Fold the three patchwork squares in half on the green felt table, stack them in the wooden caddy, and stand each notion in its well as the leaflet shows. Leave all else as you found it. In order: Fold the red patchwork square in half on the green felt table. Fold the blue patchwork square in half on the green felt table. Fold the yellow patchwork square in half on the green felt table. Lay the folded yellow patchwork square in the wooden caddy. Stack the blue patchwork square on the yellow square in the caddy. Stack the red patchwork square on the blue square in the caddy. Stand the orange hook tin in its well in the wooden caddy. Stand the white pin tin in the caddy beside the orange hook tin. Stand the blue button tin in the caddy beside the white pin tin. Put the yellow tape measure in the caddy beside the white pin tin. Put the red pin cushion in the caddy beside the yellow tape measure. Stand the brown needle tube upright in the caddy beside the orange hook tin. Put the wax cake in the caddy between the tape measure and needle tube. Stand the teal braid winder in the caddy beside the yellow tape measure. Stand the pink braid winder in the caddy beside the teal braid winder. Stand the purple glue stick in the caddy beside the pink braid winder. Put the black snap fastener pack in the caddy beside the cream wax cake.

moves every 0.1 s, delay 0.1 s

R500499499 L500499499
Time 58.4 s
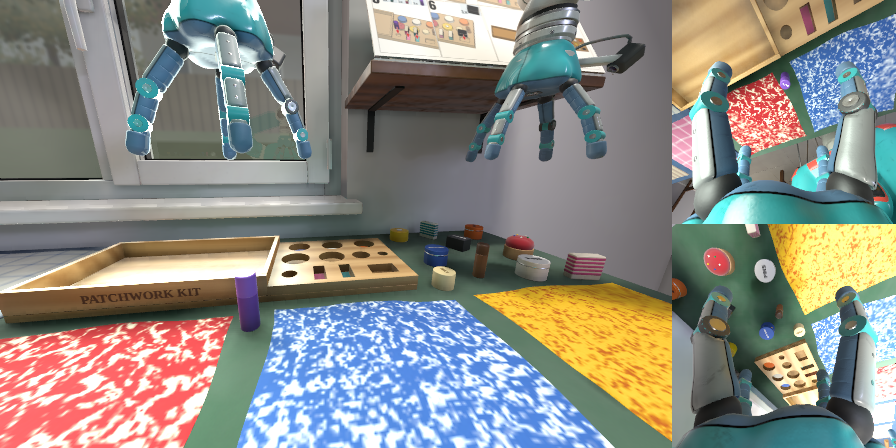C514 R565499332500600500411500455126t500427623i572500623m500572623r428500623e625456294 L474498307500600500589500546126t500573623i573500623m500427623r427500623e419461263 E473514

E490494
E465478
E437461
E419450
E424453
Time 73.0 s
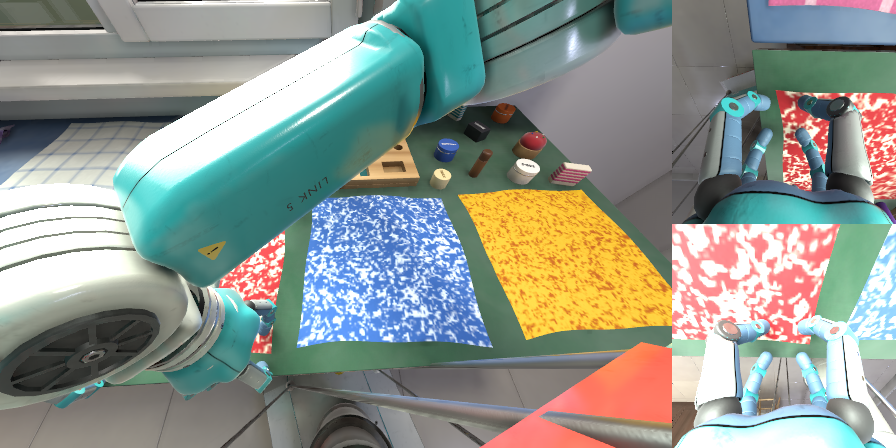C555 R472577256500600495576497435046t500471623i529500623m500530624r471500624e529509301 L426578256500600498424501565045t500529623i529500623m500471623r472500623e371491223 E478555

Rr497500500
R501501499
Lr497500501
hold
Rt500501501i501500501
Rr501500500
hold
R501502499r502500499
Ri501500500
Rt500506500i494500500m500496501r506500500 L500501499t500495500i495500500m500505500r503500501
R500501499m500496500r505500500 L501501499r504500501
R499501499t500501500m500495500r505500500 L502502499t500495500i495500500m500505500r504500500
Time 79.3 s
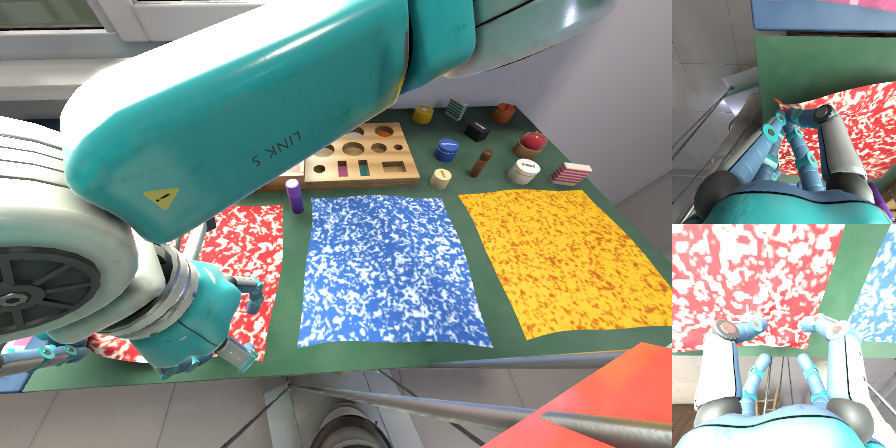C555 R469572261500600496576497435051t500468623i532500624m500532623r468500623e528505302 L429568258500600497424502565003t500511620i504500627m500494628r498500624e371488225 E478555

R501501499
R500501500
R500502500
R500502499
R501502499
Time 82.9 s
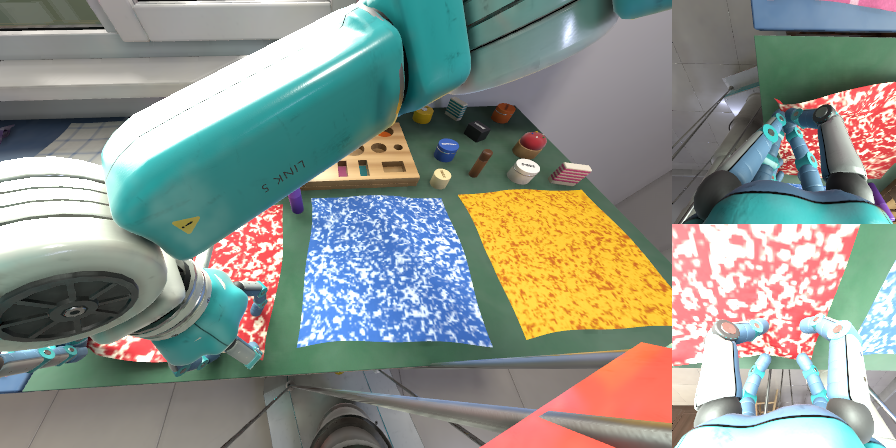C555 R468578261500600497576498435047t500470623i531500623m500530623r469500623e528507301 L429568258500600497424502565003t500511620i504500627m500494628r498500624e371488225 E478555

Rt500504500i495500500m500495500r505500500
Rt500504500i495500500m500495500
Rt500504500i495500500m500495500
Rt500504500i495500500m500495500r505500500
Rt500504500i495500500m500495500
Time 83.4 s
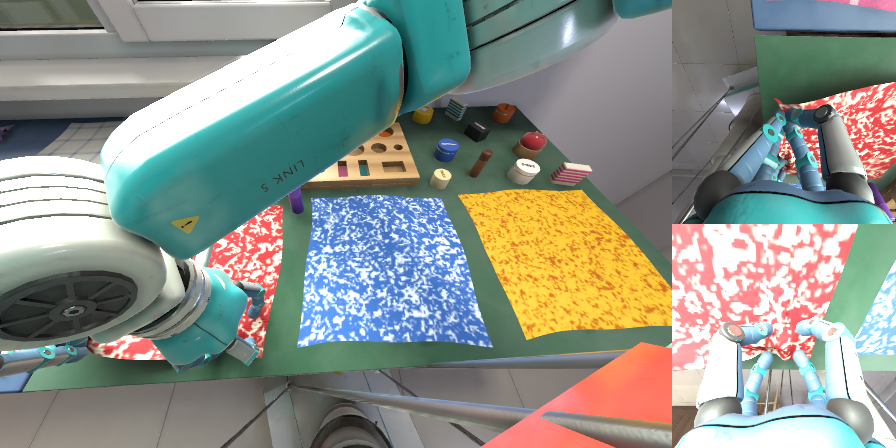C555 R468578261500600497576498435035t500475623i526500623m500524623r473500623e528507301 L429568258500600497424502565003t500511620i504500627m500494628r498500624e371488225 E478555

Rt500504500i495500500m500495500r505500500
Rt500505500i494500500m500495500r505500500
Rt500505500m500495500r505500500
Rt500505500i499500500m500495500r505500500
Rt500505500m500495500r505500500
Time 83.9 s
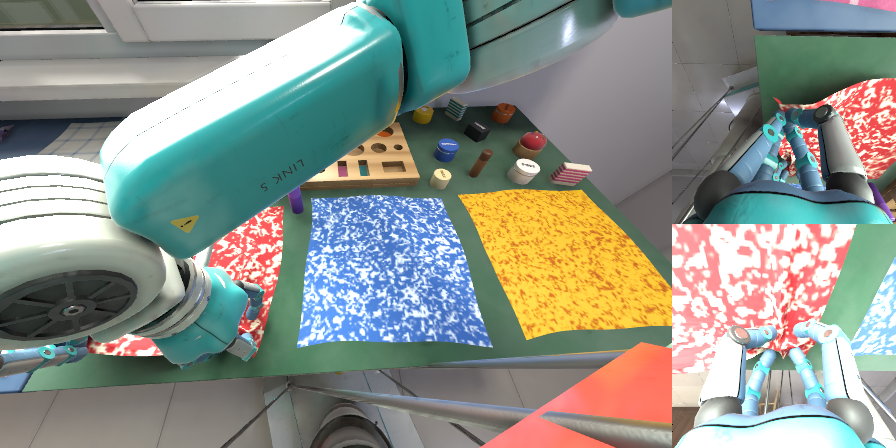C555 R468578262500600497576498435022t500482623i523500624m500517623r478500623e528507301 L429568258500600497424502565003t500511620i504500627m500494628r498500624e371488225 E478555

Rt500505500m500494500r505500500
Rt500505500m500494500r505500500
R501501499t500505500m500494500r505500500
Rt500505500m500494500r505500500
Rt500505500m500494500r505500500
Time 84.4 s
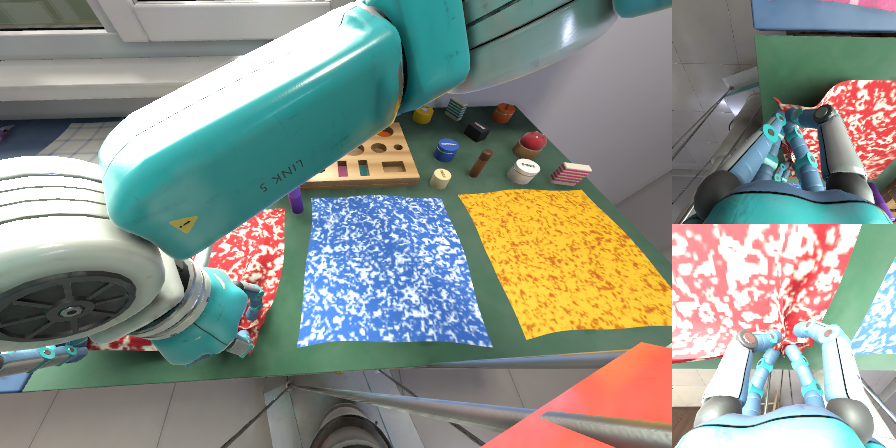C555 R468577261500600497576498435009t500488623i523500624m500511624r484500623e528507301 L429568258500600497424502565003t500511620i504500627m500494628r498500624e371488225 E478555

R500502500t500506499m500499499r506500499
Rt500505499r507500499
R501502500t500506497i493500498m500491496r508500497
Rt500519487i473500486m500472481r527500482
Rt500529475i460500469m500459461r540500463
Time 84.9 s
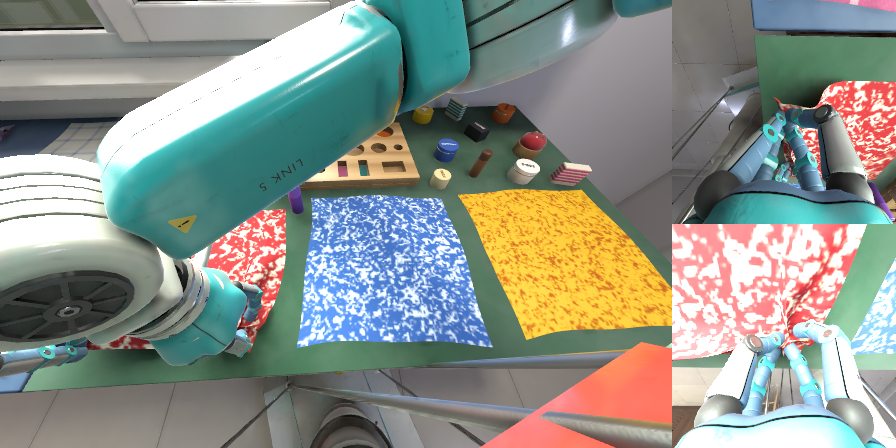C555 R468577261500600497576498435003t500493624i522500623m500509624r486500624e528507301 L429568258500600497424502565003t500511620i504500627m500494628r498500624e371488225 E478555

Rt500533469i462500463m500457449r544500453
Ri467500468m500457450
Ri468500469r542500455
Rm500458451
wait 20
R500498501 L501496502
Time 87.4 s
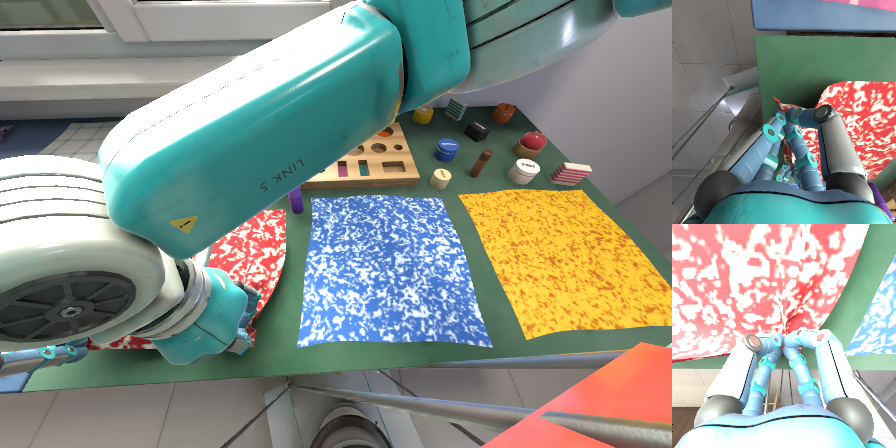C555 R469577261500600497576498435000t500493623i510500618m500506623r489500623e528507301 L429568258500600497424502565003t500511620i504500627m500494628r498500624e371488225 E478555

R499494502 L501494505
R499490503 L501493508
R498487504 L501492509
R498486506 L501492510501500500500
R498485507 L500492511
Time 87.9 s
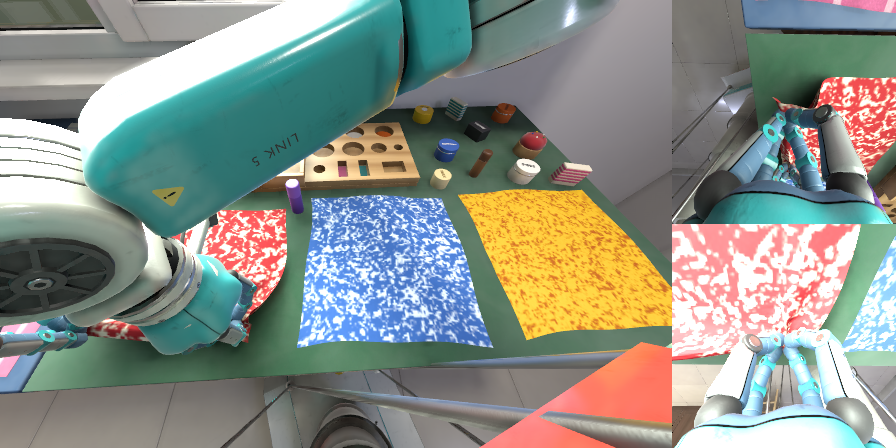C555 R468573263500600497576498435000t500493623i509500618m500506623r489500623e528505302 L430565261500600497424502565003t500511620i504500627m500494628r498500624e371486227 E478555

R499485509499500500500 L500493512
R499485511 L500493513
R499486513 L500493514501500500500e502493509
R498487513 L499493514
R498488514 L499494514
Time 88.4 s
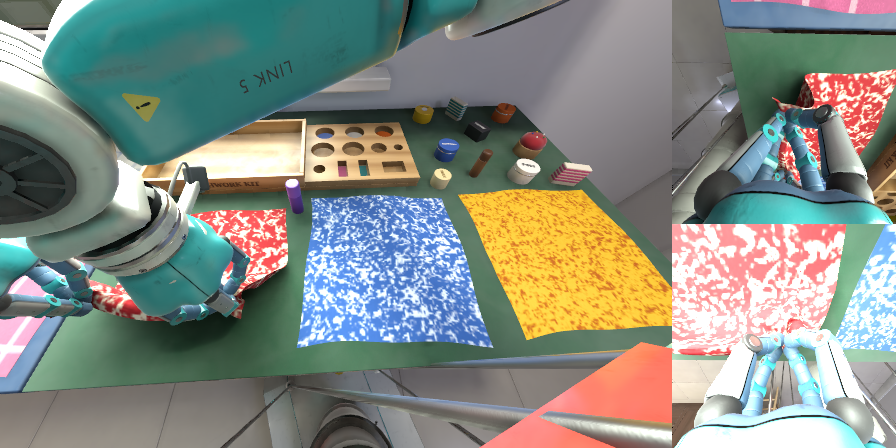C555 R467566270500600496576497435000t500493623i509500618m500506623r489500623e529501306 L429562269500600499424501565003t500511620i504500627m500494628r498500624e372484231 E478555

R499489514 L500495514
R499491515 L500495513
R499492515 L499496513501500500500
R500493513 L499497512
R500495512 L500497510
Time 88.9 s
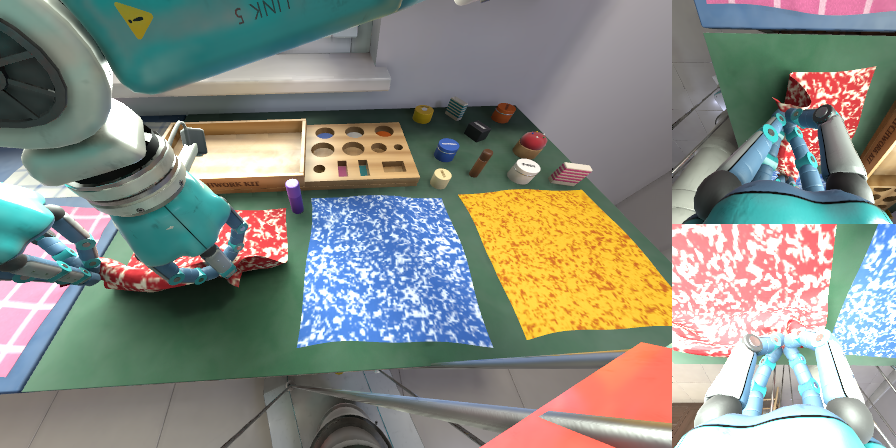C555 R466561278500600496576498435000t500493623i509500618m500506623r489500623e530497310 L429560276500600499424501565003t500511620i504500627m500494628r498500624e374482235 E478555

R499497511 L500498509501500501500
R499498509 L499499508
R500498505
L500498501
hold
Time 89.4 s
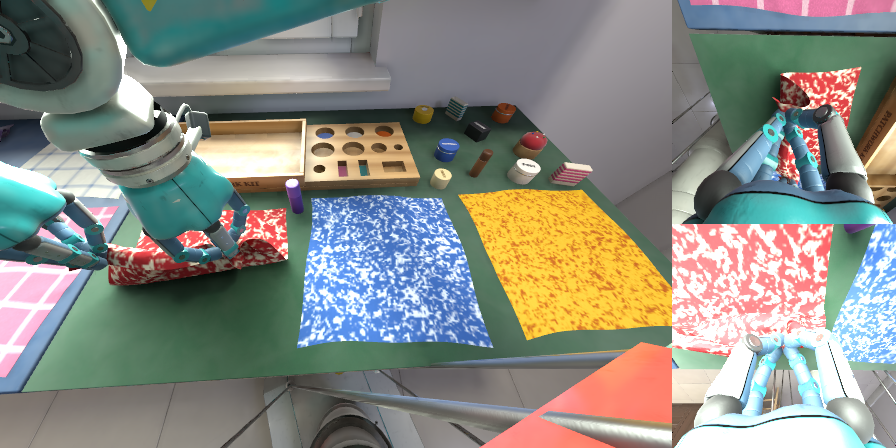C555 R466561283500600497576498435000t500493623i509500618m500506623r489500623e532495311 L428560280500600500424500565003t500511620i504500627m500494628r498500624e375482237 E478555

hold
hold
R500499500499500500500
R500499502497500500500 L500500502497500499500
R501499505494500500500 L500500506494500499500
R501500507492500499500 L501500509492500499500
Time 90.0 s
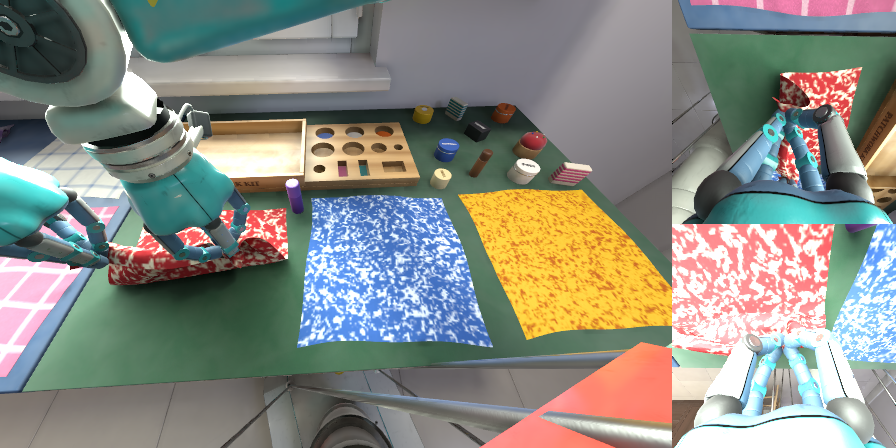C555 R466560283500600493576496435000t500493623i509500618m500506623r489500623e532496312 L428560281500600497424502565003t500511620i504500627m500494628r498500624e375483238 E478555

R501500508491500499500 L501501510491500500500
R500501508490500499500 L501501511490500500500
R501501509489500499500 L501502512489500499500t500473478
R501501510489500500500 L500503512489500499500
R501502511489500500500 L500503512488500499500
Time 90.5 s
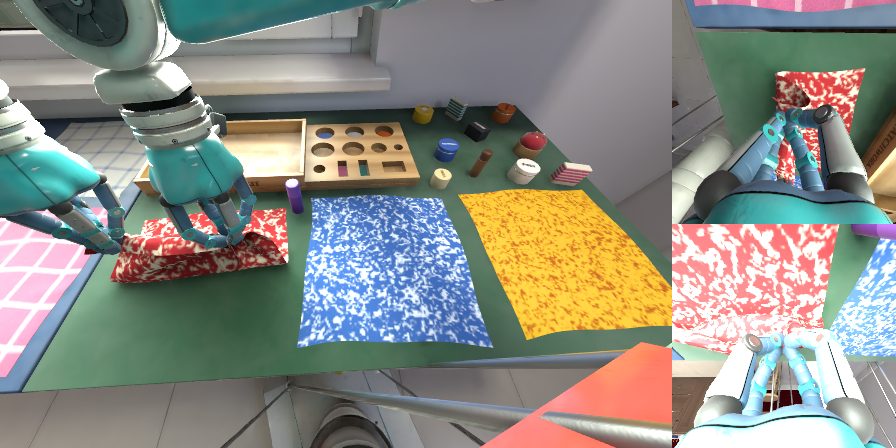C555 R466561288502597475576482437000t500493623i509500618m500506623r489500623e535497312 L429562287502598478424516563003t500511620i504500627m500494628r498500624e382484246 E478555

R500503510489501499500 L501504513488501499500
R500504509488501499500 L501505513489501499500
R501504509488500499500 L500505512489500500500
R501504510489500499500i469500470 L500506512488500500500
R500504509489500500500 L500506511489500499500
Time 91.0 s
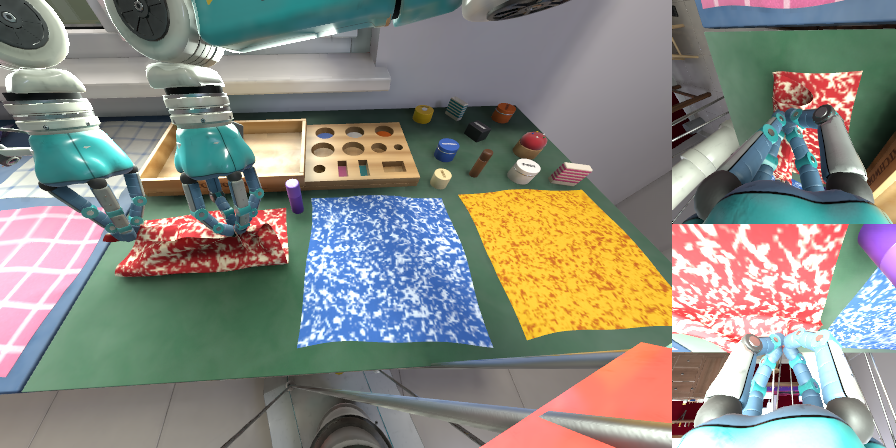C555 R466564294503589454575468443000t500493623i509500618m500506623r489500623e534500311 L429565294503590457425531558003t500510620i504500627m500494628r498500624e394488256 E478555

R500504508489500500500 L500506510490500499500
R500504507490500499500 L500506509490500500500
R500503506491500499500 L500506508491500500500
R500503506493500499500 L500505507493500500500
R500502504494500500500 L500503504494500500500
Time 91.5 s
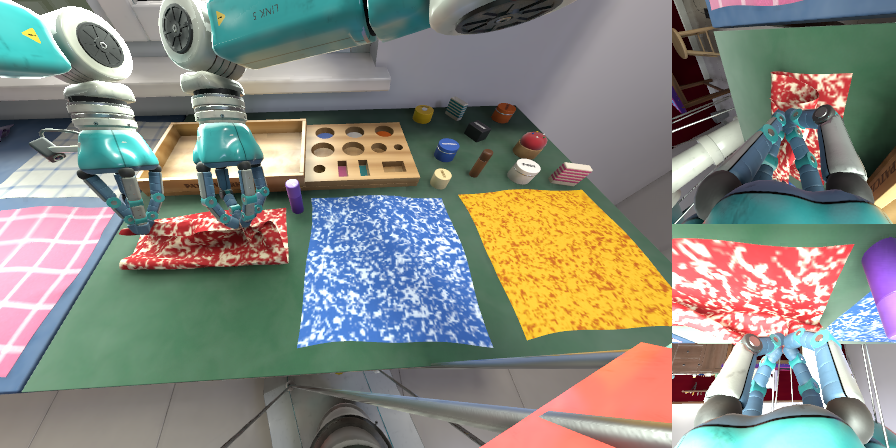C555 R466567298505578438575456450000t500493623i509500618m500506623r489500623e527501305 L429568299505580440426543551003t500510620i504500627m500494628r498500624e414494265 E478555

R500500501496500500500
hold
hold
hold
hold
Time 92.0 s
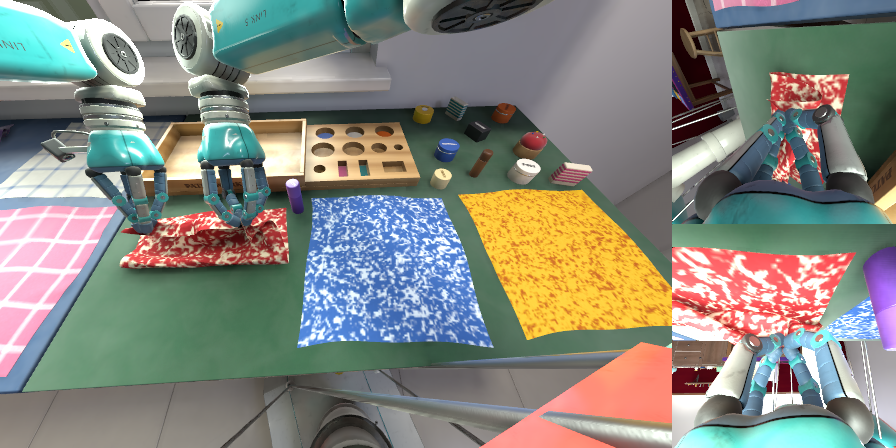C555 R466568299505575434574453452000t500493623i509500618m500506623r489500623e522499302 L429569300505578437426545550002t500510620i504500627m500494628r498500624e426496268 E478555

hold
hold
R500495497501500500500 L500495498501500500500
R500491495502500500500 L500489495502500500500
R500488494503500500500 L499485492503500500500
R500487492503500501500 L499485491503500500500
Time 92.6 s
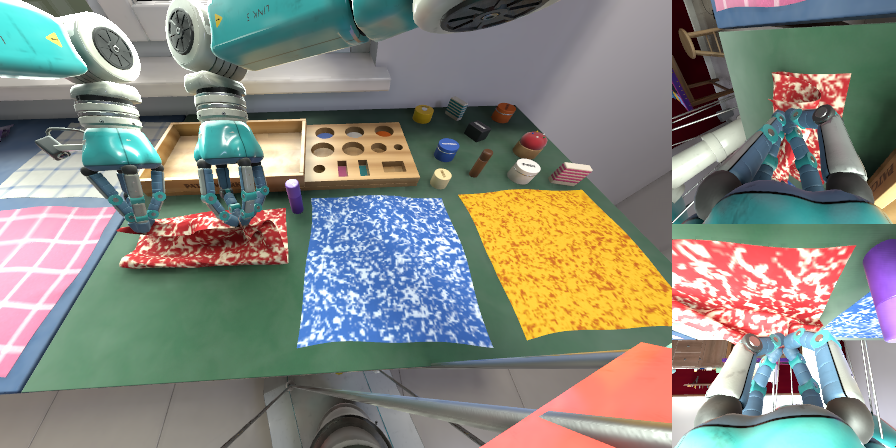C555 R465566298505576436574454451000t500493623i509500618m500506623r489500623e524500304 L428567299504578438426544550002t500510620i504500627m500494628r498500624e418494266 E478555

R501486490503500501500 L500484490504500500500
R501485489504500500500 L500483489504499500500
R499484488504500500500 L499482488504499500500
R499483487504500500500 L499482487504500500500
R500483486504500500500 L500481486504500500500
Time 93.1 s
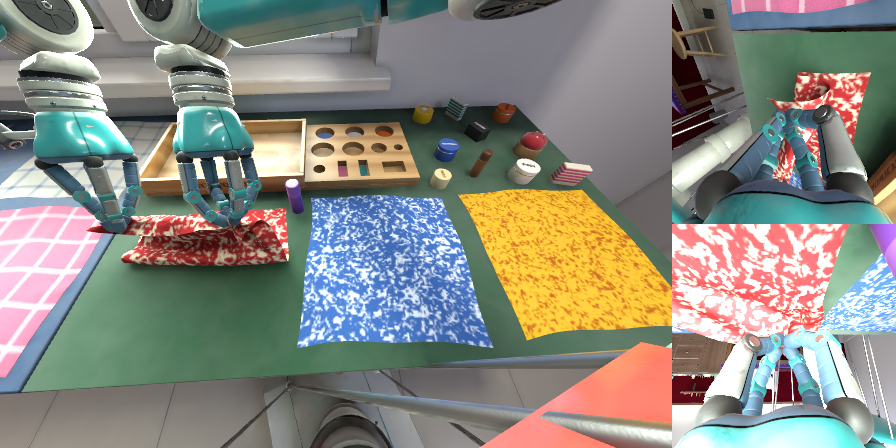C555 R465559293504581441575458448000t500493623i509500618m500506623r489500623e532499309 L428559294504583444425540553002t500510620i504500627m500494628r498500624e400488261 E478555

R500483485504500500500 L500480484504500500500
R499483484504500501500 L499480483504500501500
R499483484505500501500 L499481483504500501500
R500483483505500500500 L500481483504500500500
R500483483505500500500 L500481483504500500500
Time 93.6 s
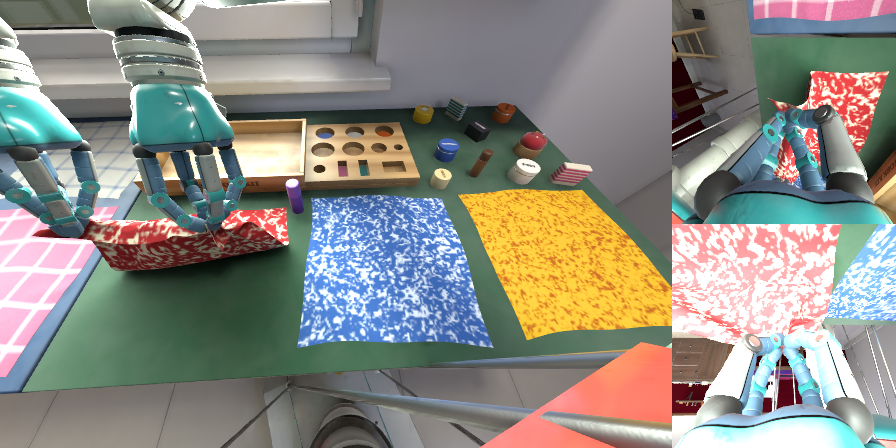C555 R465550285503586448575464445000t500493623i509500618m500506623r489500623e535496313 L428549286503587451425534556002t500510620i504500627m500494628r498500624e388481254 E478555

R500483483504500500500 L499480483505500500500
R500483483504500500500 L500480483505500500500
R499482483505500500500i470500471 L500481483504500500500
R499482483505500501500t500532470i472500473e495495500 L500481483504500500500
R500483484505500501500i473500474 L500481484504500501500
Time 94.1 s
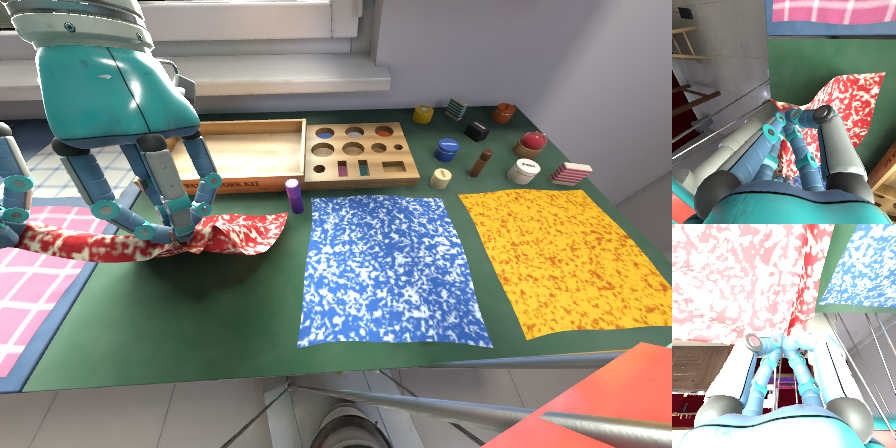C555 R465541277503590456575469442000t500493623i506500616m500506623r491500623e533492314 L427539277503591459425529559002t500510620i504500627m500494628r498500624e379474246 E478555

R500483485505500500500 L500481484504500501500
R500483485504500500500 L500481486504500500500
R500484486504500500500 L500482486504500500500
R500484488504499500500 L501483487504500500500
R500484489504499500500 L501483489503500500500
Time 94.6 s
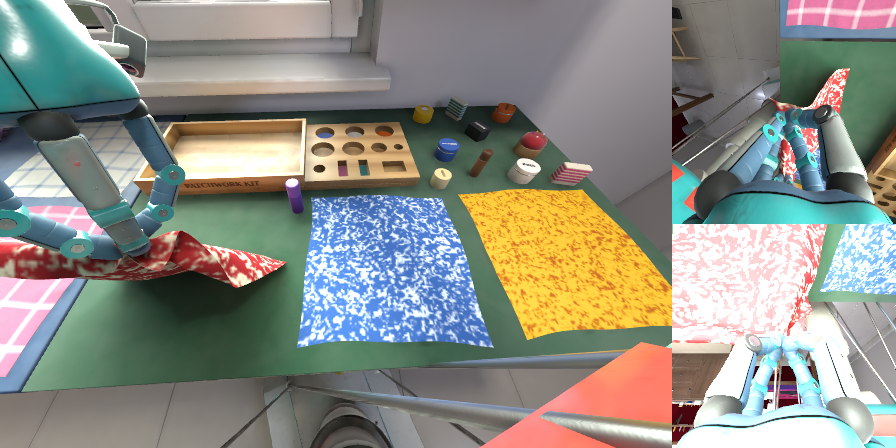C555 R465532269503593464575475439000t500493623i506500616m500506623r491500623e530488314 L427530269502594467425523561003t500510620i504500627m500494628r498500624e373467238 E478555

R500484491504500501500 L500483491503500500500
R500486492503500501500 L500484492503500500500
R500487494503500500500 L501486494503499500500
R501489495503500500500 L500489495502500501500
R501493496 L500493496
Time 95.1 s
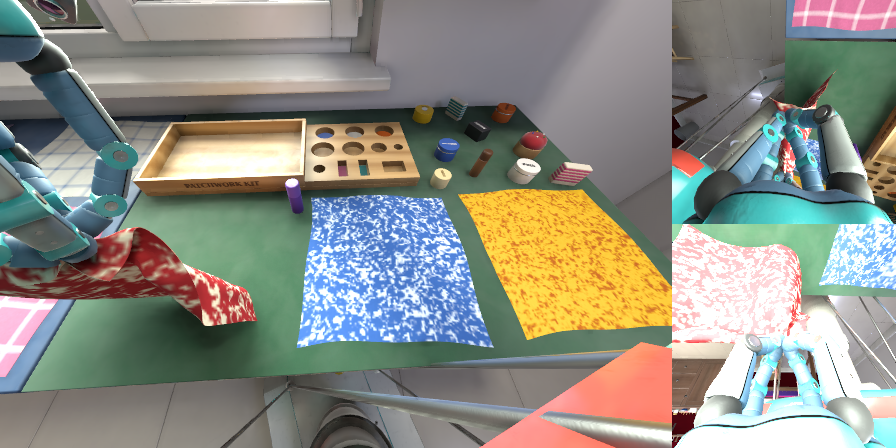C555 R465525265502595470576479438000t500493623i506500616m500506623r491500623e527483314 L427522265502596473424519562003t500510620i504500627m500494628r498500624e370462233 E478555

L501496498501500500500
R500498499
L500499500
hold
hold
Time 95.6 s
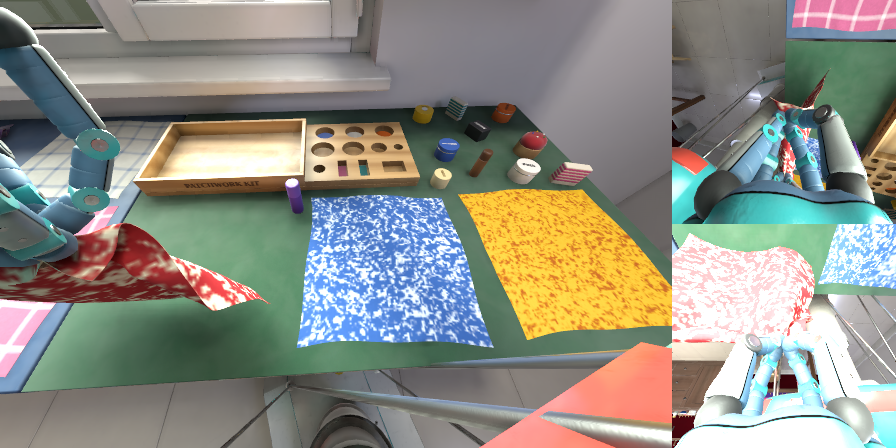C555 R465523264502596472576480438000t500493623i506500616m500506623r491500623e526481314 L427520264502597474424518563003t500510620i504500627m500494628r498500624e370461233 E478555

hold
hold
hold
hold
hold
